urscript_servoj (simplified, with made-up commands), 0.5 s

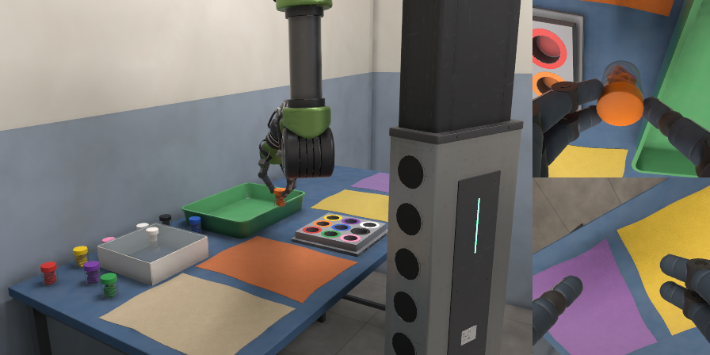R joints 37 -2 118 -31 -90 -134, 359 -499 228, 0 1 -100, 0 100 1, 60, tips 0 -39 145, 12 38 146, -12 38 146. L joints -30 -13 113 -29 -69 -117, 423 66 140, 10 -18 -98, 90 44 1, 28, tips 0 24 145, 12 -22 146, -12 -21 146. Torso joints 745. Base. Camera -779 835 555, 83 -50 -26, -52 -85 -3
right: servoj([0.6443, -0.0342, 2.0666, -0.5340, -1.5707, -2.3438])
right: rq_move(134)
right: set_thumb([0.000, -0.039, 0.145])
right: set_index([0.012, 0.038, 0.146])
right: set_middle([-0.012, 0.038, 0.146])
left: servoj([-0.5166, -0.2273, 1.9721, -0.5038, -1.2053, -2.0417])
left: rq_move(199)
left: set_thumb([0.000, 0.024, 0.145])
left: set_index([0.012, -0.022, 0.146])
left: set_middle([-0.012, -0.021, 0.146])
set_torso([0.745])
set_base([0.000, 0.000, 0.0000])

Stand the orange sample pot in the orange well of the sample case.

right: rq_move(133)
left: servoj([-0.8356, -0.1902, 1.9112, -0.6096, -1.3168, -1.8066])
left: rq_move(229)
left: set_thumb([0.000, 0.014, 0.142])
left: set_index([0.012, -0.013, 0.144])
left: set_middle([-0.012, -0.013, 0.144])
set_base([0.000, 0.000, 0.0002])
